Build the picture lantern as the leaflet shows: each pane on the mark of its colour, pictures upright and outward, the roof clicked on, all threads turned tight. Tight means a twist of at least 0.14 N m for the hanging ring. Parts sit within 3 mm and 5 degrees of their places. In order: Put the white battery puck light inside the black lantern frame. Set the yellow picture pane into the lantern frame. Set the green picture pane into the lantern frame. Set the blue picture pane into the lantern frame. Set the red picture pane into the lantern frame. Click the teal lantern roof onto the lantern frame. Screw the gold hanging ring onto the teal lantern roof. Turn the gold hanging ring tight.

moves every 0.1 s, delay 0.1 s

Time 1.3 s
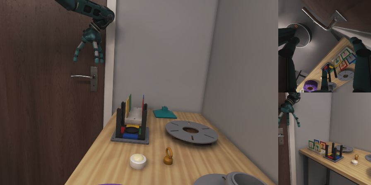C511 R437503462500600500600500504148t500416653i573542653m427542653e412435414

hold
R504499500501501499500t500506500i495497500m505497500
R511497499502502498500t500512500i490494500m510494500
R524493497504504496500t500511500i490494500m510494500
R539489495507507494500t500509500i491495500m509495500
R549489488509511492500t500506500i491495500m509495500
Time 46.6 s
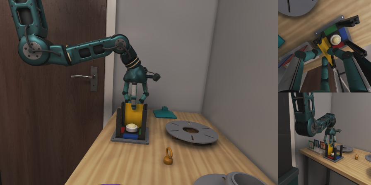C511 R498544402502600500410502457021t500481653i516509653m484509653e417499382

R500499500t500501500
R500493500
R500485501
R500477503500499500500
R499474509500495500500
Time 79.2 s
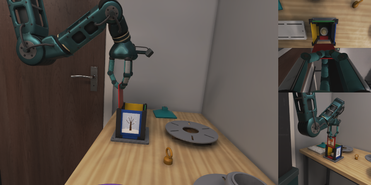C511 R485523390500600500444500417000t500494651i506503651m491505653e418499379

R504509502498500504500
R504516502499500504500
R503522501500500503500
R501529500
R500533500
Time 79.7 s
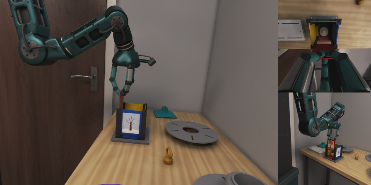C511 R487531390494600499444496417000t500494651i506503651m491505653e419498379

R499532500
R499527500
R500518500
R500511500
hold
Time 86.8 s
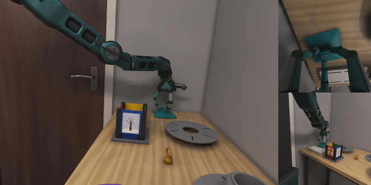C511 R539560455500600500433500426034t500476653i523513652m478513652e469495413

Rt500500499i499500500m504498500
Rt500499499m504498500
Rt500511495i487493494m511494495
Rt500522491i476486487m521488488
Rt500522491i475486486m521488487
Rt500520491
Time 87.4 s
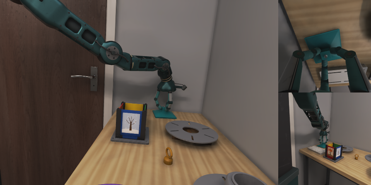C511 R539560455500600500433500426027t500479652i520512652m482510652e469495413

R499496500e500497500
R499490500e500491500
R500483500e500483500
R500476500e500479500
R500471500t500521490i475484485m521488487e500478499
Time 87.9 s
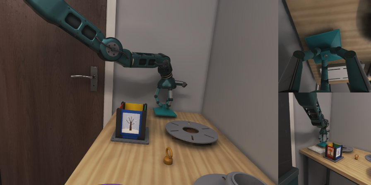C511 R539553455500600500433500426027t500479652i520512652m483510651e469489413

R500473499t500523488i472483482m524486484e500479499
R500478499t500525487i471482480m525485483e500479500
R500480500t500526486i469481479m526485482e500479500
R500479500t500527486i468480478m527484481e500479500
R500479500t500527485i468480478e500478500
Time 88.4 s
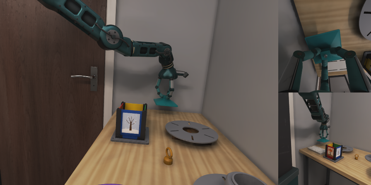C511 R539542455500600500433500426026t500479652i520512652m483510651e468480413

R500478500i468480478e500478500
R500478500i468480477e500479500
R500479500i468480477e500480500
R499481500i468480477e500479500
R500483500i468480477e500477500
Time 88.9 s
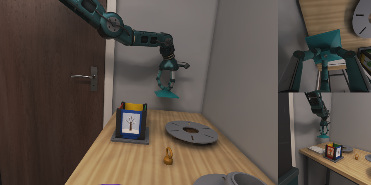C511 R539530455500600500433500426026t500479652i520512652m483510651e468467413

R500488500i469479477e501481500
R500494500i469479477e501490500
Ri469479477
Ri469479477
Ri469479477
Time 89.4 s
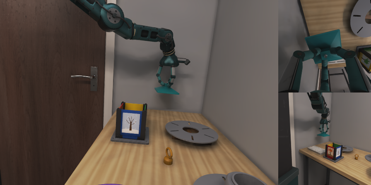C511 R539527455500600500433500426026t500479652i520512652m483510651e469462413

Ri469479477
R499498499i469479477
R498495496i469479477
R494492489i469479477
R486492476500501500500t501527485i469478477
R478494464t501527485i469478477
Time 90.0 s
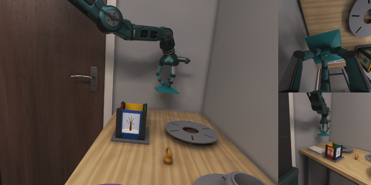C511 R537525452500600500433500426026t500479652i520512652m483510651e465469409

R472496453500502500500t501527485i469478477
R469498446500503501500t501527485i469478477
R467500443500504501500t501527485i469478477
R467500443499504501500t501527485i469478477
R466500443499504501500t501527485i469478477
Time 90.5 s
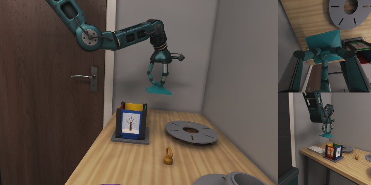C511 R523523430500600500430501429026t500479652i520512652m483510651e451486397

R466500443499503501500t501527485i469478477m527485482
R467501443499503501500t501527485i469478477
R468502444499503501500t501527485i469478477
R471505451t501527485i469477477
R477508461500502501500t501527485i469477477
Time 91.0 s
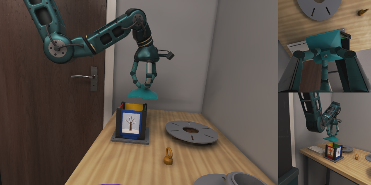C511 R503524399500600500426500433026t500479652i520512652m483510651e430498382

R487510476t501527485i469477477
R495510490t501527485i469477477
R499508498t501527485i469477477
R500506500t501527485i469477477
R500503500499500500500t501527485i469477477m526485483
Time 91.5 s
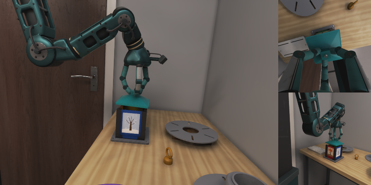C511 R497528390499600500425499434026t500479652i520512652m483510651e425499380

R500501500t501527485i469477477
Rt501527485i469477476
Rt501527485i469477476
Rt501527485i469477476
Rt501527485i469477476
Rt501527485i469477476
R500501501500499500500t501527485i469476476
R499503501500498500500t501527485i469476476
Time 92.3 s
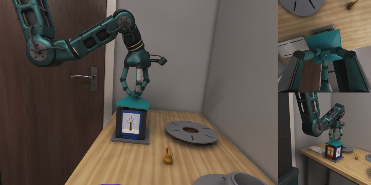C511 R497529390499600499425499434026t500479652i520512652m483510651e425499380

R499505501t501527485i469476476
R499506501t501527485i469476476m525486484
R500506500t501528485i469476476
R500506500t501527485i469476477
R500506500t501527485i470477477
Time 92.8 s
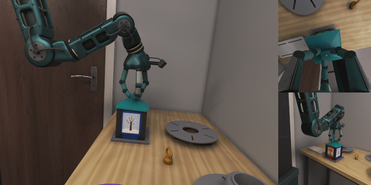C511 R497531391500600499426499433026t500479652i520512652m483510651e424499380

R501500500t501527485i470477477
R501499500t501526485i470477477
Rt501527485i470477477
Rt501527485i470477477
Rt501526485i470476477m525486484
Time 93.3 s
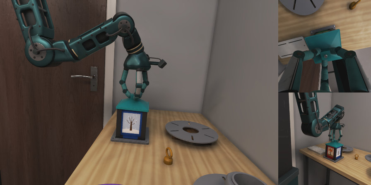C511 R497531391499600499426499433026t500479652i520512652m483510651e424499380

Rt501526485i470476477
Rt501526485i470476477
Rt501526485i470476477
R500501500t501526486i470476477
R500503500t501526486i470476477
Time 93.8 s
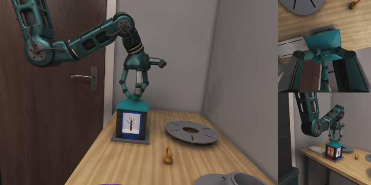C511 R497531391499600499426499433026t500479652i520512652m483510651e424499380

R500505500t501526486i470476477
R500507500t501526485i470476477
R500509500500499501500t501526485i470476477m524486484
R500511500t501526486i470476477
R500513500t501526486i470476477m524487485
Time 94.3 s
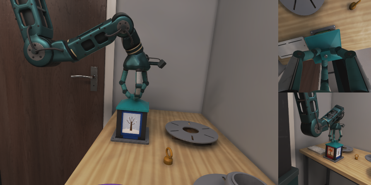C511 R497532391500600499426500433026t500479652i520512652m483510651e424499380

R500515500i468482479m528484481
R503501500500500501500
R502501500
hold
hold
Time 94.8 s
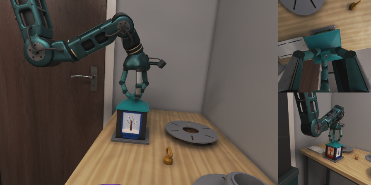C511 R498532391500600499426499432026t500479652i520512652m483510651e424499380

hold
hold
hold
R500501500501501502500
R500500500
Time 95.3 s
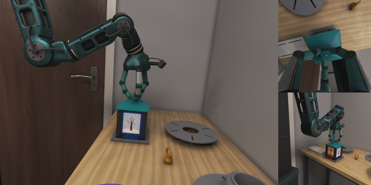C511 R497532391500600499426499432026t500479652i520512652m483510651e424499380

R500499500501501502500
hold
hold
R500500500t500520490i475485485m522487486
Rt500507497i491495496m508495496
Rt500499500i501500500m499500500
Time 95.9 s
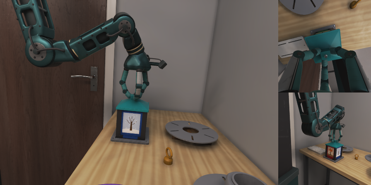C511 R497532391499600500426499433026t500479652i520512652m483510651e424499380

Rt500499500
Rt500499500i501501500m499501500
Rt500498500i501501500m499501500
Rt500494500i504503500m495503500
Rt500493500i506503500m492504500
R500501501i504502500
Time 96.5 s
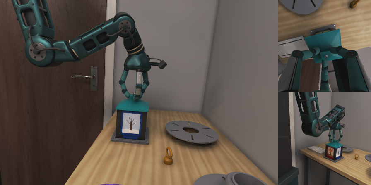C511 R497532391498600500426499433037t500473652i525514652m478513652e424499380

Ri501501500
hold
hold
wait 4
R500498500
R500492500
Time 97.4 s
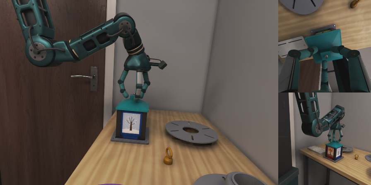C511 R497532391498600500426499433046t500469652i527516652m473516652e424499380

R500485499t500501500i499499500m502499500
R501477498t500503499i496498499m504498499
R504474494t500511497i487492495m513493496
R513479482500501500500t500502500i498499500m502499500
R523488468500502500500t500497502i503502502m497502502
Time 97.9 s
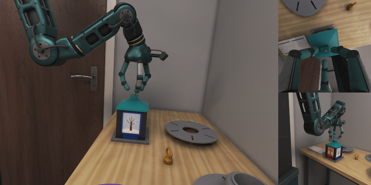C511 R498522389498600500426499433030t500476651i520511650m480512650e431497379

R531495456500503500500t500494502
R536499450500504500500
R537506448500505500500
R535514450500505499500
R530528456499505499500
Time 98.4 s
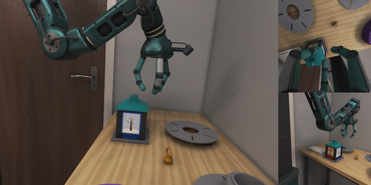C511 R513521367498600501422499438042t500470653i525514653m475515653e442492370

R524541464499505499500
R517553476499505499500
R511557486499504498500
R505551493499503498500
R501539498500502499500
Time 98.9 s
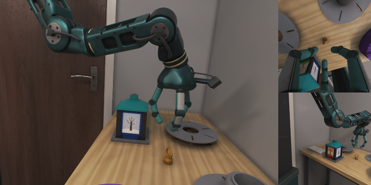C511 R524545350499600500416499445042t500470653i525515653m475515653e448487363

R500526500
R500516501
R500508501
hold
hold
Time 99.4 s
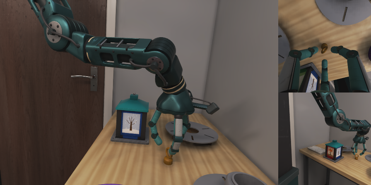C511 R524555349499600501416500446042t500470653i525515653m475515653e449487363

hold
R500505500499500499500
R501512500
R500520501
R501523500t500503500i497498500m503498500
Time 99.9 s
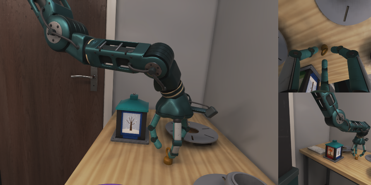C511 R524559349500600500416500446042t500470653i525515653m475515653e449487363

R500522500t500505500i495497500m505497500
R500516500t500505500
R500508500t500505500i495497500m505497500
Rt500505500i495497500m505497500
Rt500505500i495497500
